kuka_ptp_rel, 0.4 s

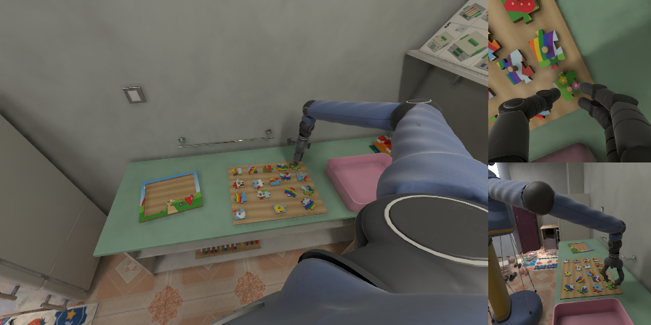R joints 64 69 -86 72 -67 -2 146, 681 -765 59, 0 1 -100, 58 -82 -1, 32, tips 0 -28 176, 15 27 178, -15 27 178. Torso joints 822. Base. Head -31 45. Camera 125 -52 900, 60 -36 -71, -51 -86 0

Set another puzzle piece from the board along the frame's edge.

PTP_REL {A1 -1.16, A2 -0.28, A3 -0.04, A4 -0.65, A5 1.21, A6 0.11, A7 -0.39}
GRIP(20.0)
SET_thumb({thumb_x 0.0, thumb_y 6.8, thumb_z -0.1})
SET_index({index_x 0.0, index_y -7.2, index_z 0.1})
SET_middle({middle_x 0.0, middle_y -7.6, middle_z 0.5})
